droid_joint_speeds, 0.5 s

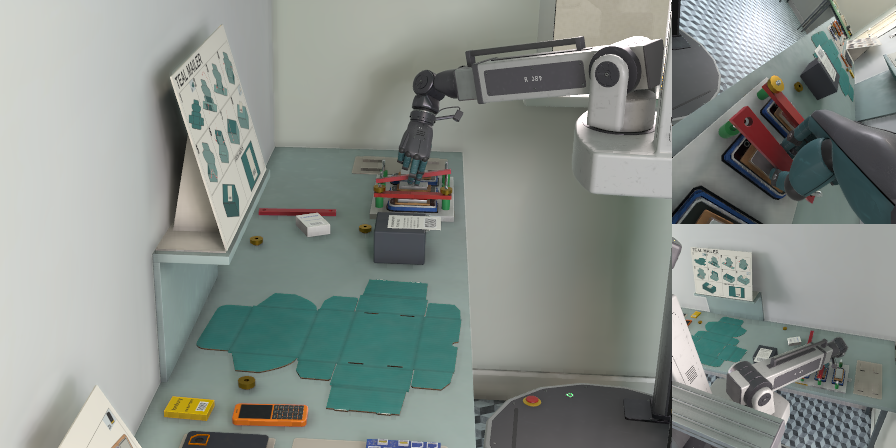R joints 28 76 40 30 -84 -132, 518 -157 58, 22 -14 -96, -6 99 -16, 13, tips 15 31 122, 24 58 122, 6 60 122, -8 29 65, -17 31 56. Torso joints 697. Base. Camera 229 2392 941, 17 -91 -37, -98 -19 0

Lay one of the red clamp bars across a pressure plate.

[0.00, 0.00, -0.004, 0.00, 0.01, 0.00, 0.84, -0.002, -0.035, 0.012, 0.002, 0.014, 0.002, 0.000, 0.015, 0.006, 0.000, -0.001, 0.003, -0.003, 0.000, -0.004, 0.000, 0.000, 0.000, 0.000]
